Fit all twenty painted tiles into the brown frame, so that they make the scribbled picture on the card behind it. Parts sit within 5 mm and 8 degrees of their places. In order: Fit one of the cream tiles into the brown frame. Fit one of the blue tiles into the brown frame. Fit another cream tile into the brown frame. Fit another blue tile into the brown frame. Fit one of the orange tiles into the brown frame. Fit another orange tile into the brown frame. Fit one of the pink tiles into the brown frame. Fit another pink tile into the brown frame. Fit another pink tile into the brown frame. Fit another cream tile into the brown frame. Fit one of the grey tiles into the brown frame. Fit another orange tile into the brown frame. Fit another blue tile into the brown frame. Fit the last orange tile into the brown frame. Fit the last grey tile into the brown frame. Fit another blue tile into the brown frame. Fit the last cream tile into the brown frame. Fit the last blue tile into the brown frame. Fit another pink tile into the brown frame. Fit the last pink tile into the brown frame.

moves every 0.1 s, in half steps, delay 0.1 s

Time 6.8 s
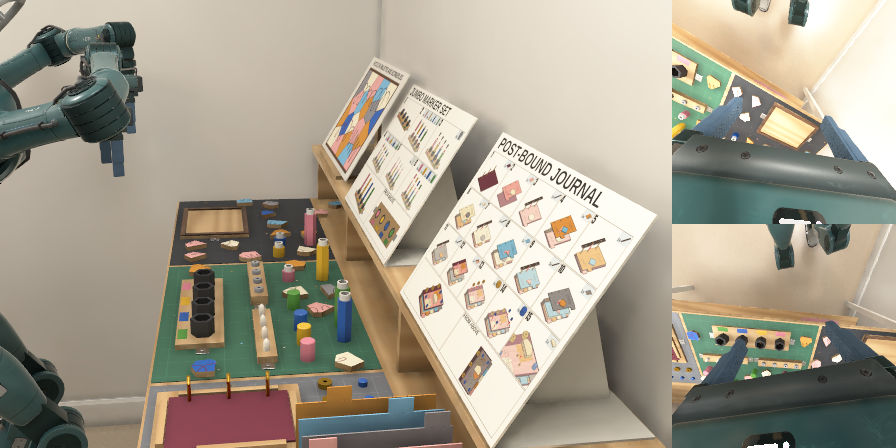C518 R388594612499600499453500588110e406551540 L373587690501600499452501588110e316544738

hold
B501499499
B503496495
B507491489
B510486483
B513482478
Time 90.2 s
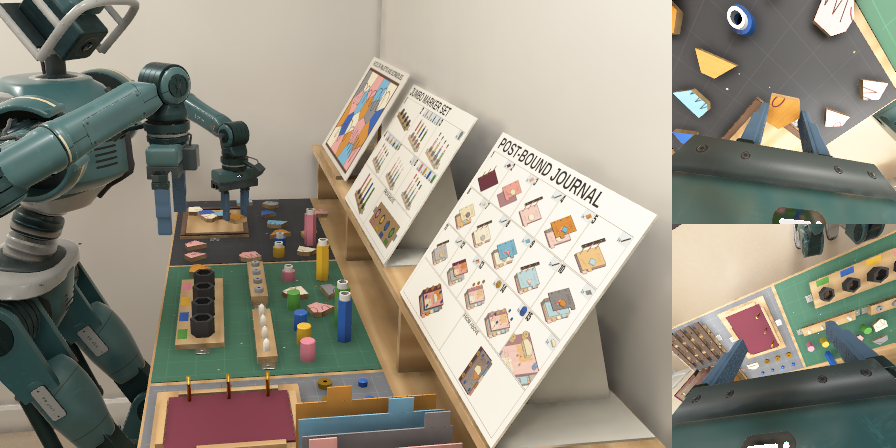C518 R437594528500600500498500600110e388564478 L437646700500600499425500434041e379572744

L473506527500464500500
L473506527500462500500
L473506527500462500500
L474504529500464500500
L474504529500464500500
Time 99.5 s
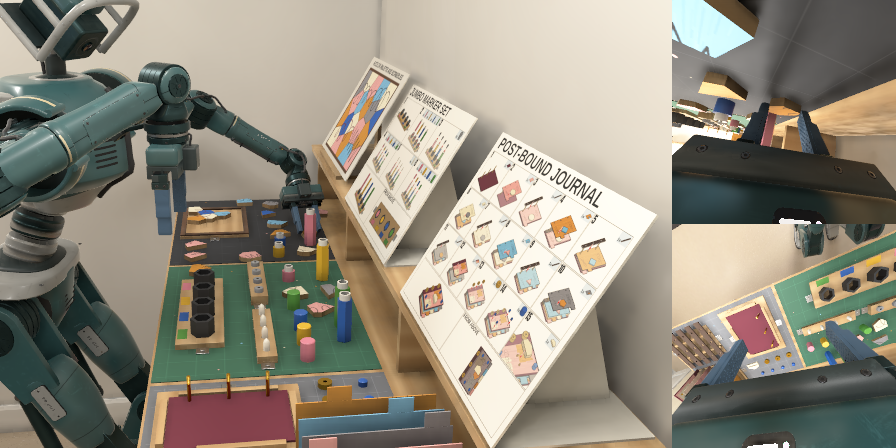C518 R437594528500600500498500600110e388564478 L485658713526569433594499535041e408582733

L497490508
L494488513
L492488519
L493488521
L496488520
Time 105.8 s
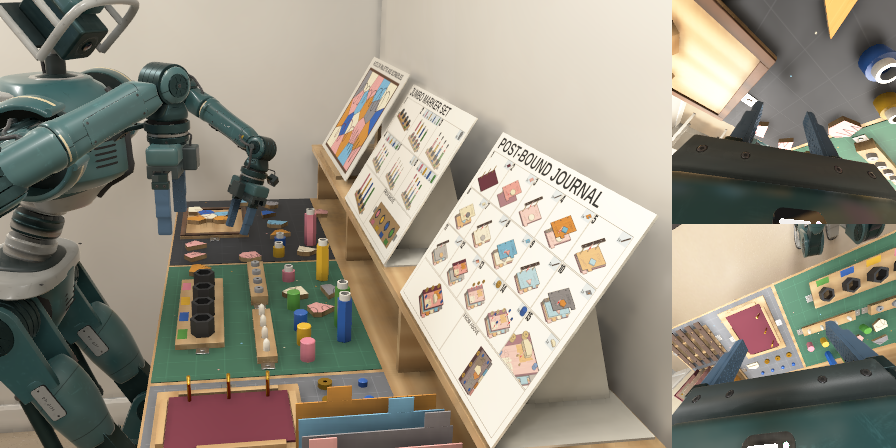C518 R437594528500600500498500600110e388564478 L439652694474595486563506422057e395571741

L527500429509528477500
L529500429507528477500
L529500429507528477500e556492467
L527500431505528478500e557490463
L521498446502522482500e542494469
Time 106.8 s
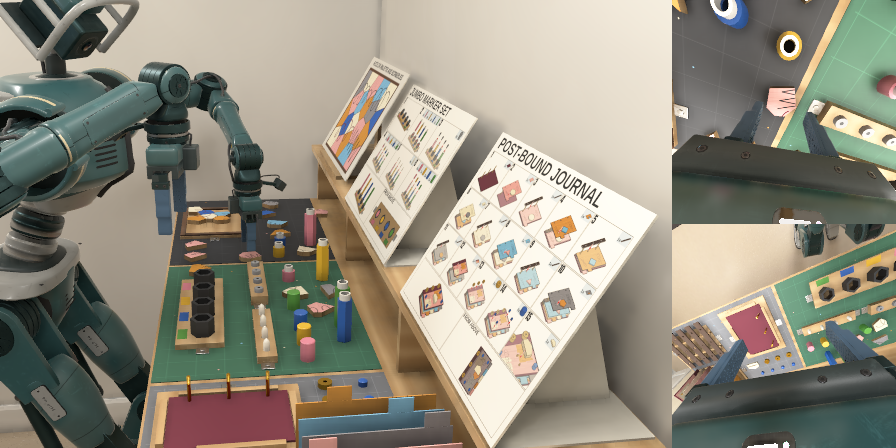C518 R437593528500600500498500600110e388564478 L450652667500600500532500405057e417570728

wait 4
L500498500
hold
hold
hold
L500514504
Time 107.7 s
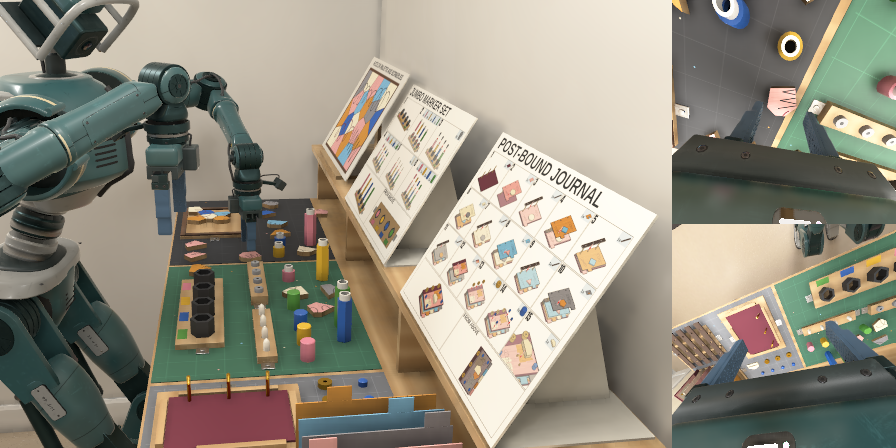C518 R437594528500600500498500600110e388564478 L450652667500600500532500405057e417570728

L499526506
L500526504
L500522500
L500518498
L500512500
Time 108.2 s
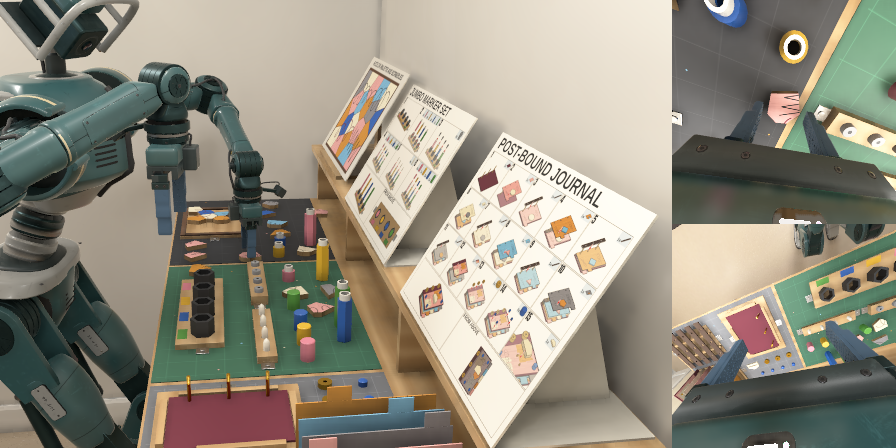C518 R437594528500600500498500600110e388564478 L450658668500600500532500405057e418572728

L500508500
hold
hold
L500500500498500500493
hold
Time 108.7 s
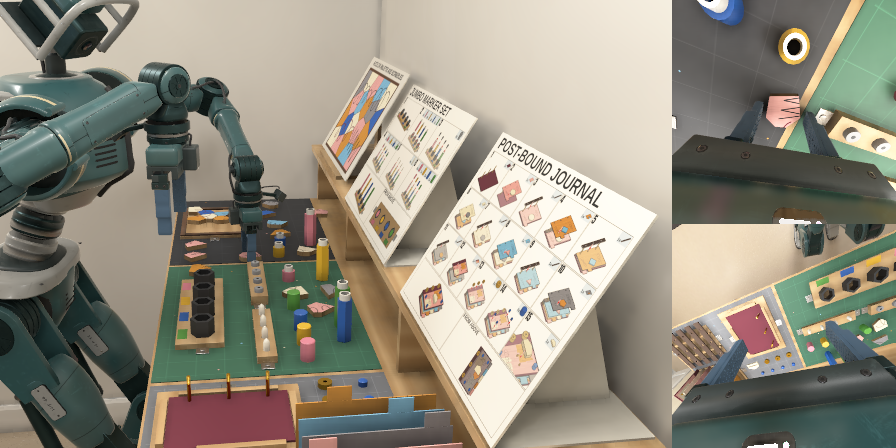C518 R437594528500600500498500600110e388564478 L450660668500600500532500405057e418573727

hold
L500500500500498500493
hold
L500500500500500500493
hold
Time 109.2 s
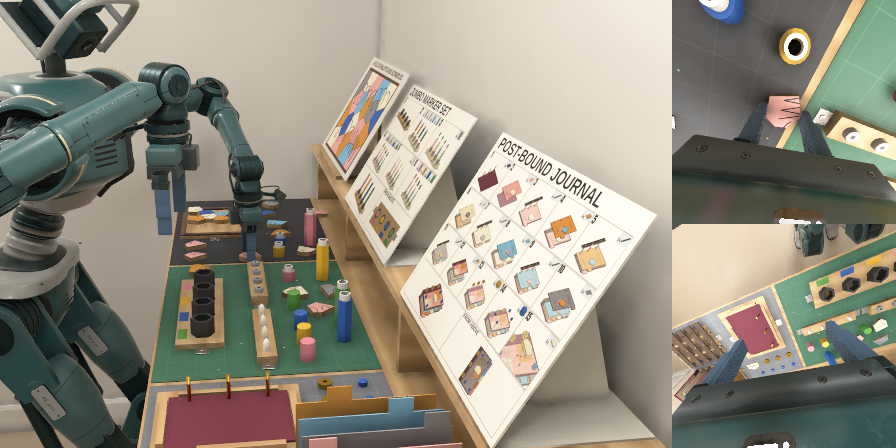C518 R437594528500600500498500600110e388564478 L450660668500600499533499405045e418573728

L500500500500500500493
L500498500500500500504
L500492500
L500486500
L500480500
L500476500
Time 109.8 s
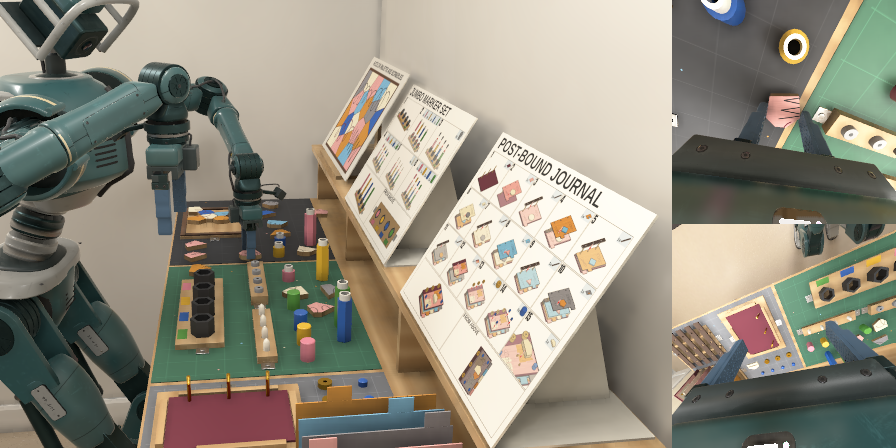C518 R437594528500600500498500600110e388564478 L450658668500600499532499405044e417572728

L500476500
L500480500
L500488500
hold
hold
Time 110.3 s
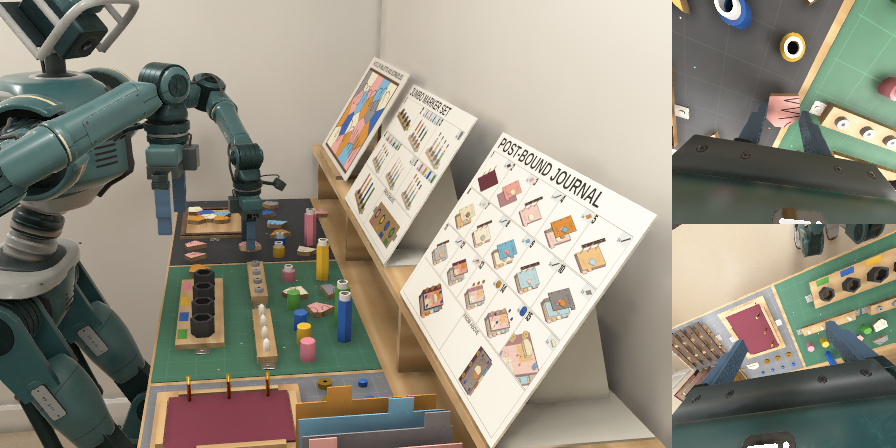C518 R437594528500600500498500600110e388564478 L450652668500600499532499405045e416570729

hold
hold
hold
L498502500
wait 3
L498500504500504500500
L495500509500510500500
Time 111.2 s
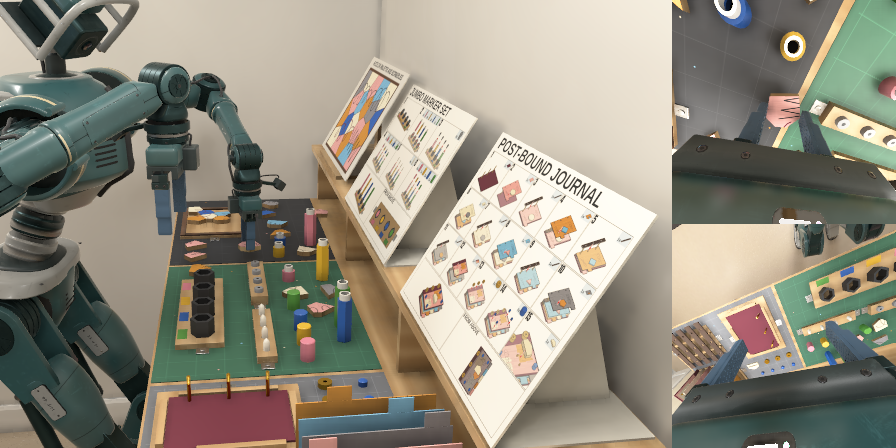C518 R437594528500600500498500600110e388564478 L450653668500600499532499405044e416570729

L490498519500520500500
L482498530498528500500
L478498536498534500500
L477498538498538500500
L477498539498538500500
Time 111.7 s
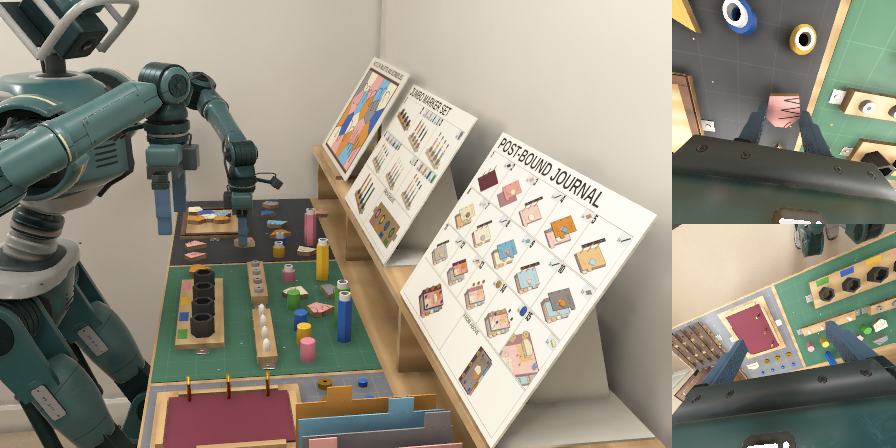C518 R437594528500600500498500600110e388564478 L445652675500600498508498400044e409570734

L477500539498536502500
L477500538498536502500
L477498538498538502500
L479498540498538500500
L479498540498538500500
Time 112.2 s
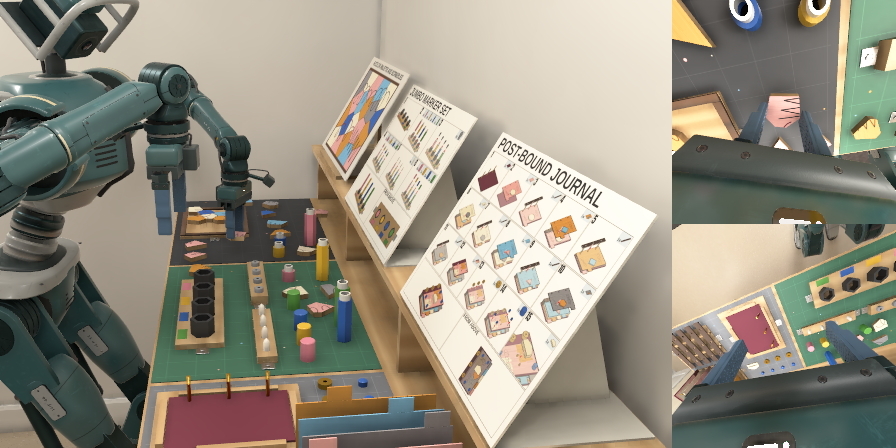C518 R437594528500600500498500600110e388564478 L439652686499600496472496404044e395571740

L477498539498538502500
L477500539498538502500
L479500540498538502500
L477498538500536502500
L477498538500536502500
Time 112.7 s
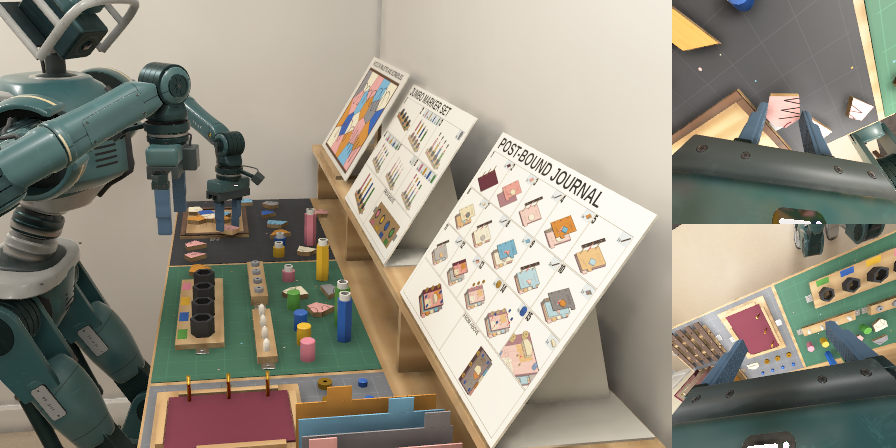C518 R437594528500600500498500600110e388564478 L433652697496600495439494421044e381572744

L477498539498538502500
L477500539498538504500
L477500539500538502500
L477498539500538502500e456510499
L475498541500538502500e456512497
